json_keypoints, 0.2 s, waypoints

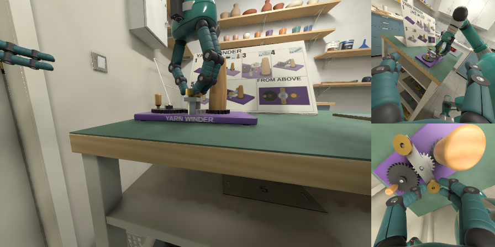R 433 2 71, 0 -1 -100, -65 -76 0, 23, tips 0 -21 145, 12 19 146, -12 19 146. L 407 315 156, 33 -94 -7, -88 -33 33, 126, tips 0 75 145, 12 -74 147, -12 -74 147. Base. Camera 182 4 43, 98 4 -18, 4 -100 0
{"right": {"points": [432.8, 2.6, 191.3, 447.3, 18.0, 71.3, 419.3, -14.8, 71.4], "thumb": [0.0, -21.1, 145.1], "index": [11.5, 18.8, 146.0], "middle": [-11.5, 19.5, 146.2]}, "left": {"points": [367.6, 427.8, 164.2, 342.7, 290.5, 180.1, 471.6, 339.2, 131.6], "thumb": [0.0, 75.1, 145.4], "index": [11.5, -74.1, 146.5], "middle": [-11.5, -74.1, 146.5]}, "base": [0.0, 0.0, 0.000]}

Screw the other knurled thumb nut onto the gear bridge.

{"right": {"points": [432.2, 2.5, 190.7, 437.1, 19.5, 70.6, 427.8, -16.3, 70.9], "thumb": [0.0, -19.6, 145.2], "index": [11.5, 16.3, 146.0], "middle": [-11.5, 16.8, 146.2]}, "left": {"points": [367.5, 427.9, 164.5, 342.5, 290.5, 180.4, 471.5, 339.2, 131.9]}, "base": [-0.2, 0.0, 0.000]}
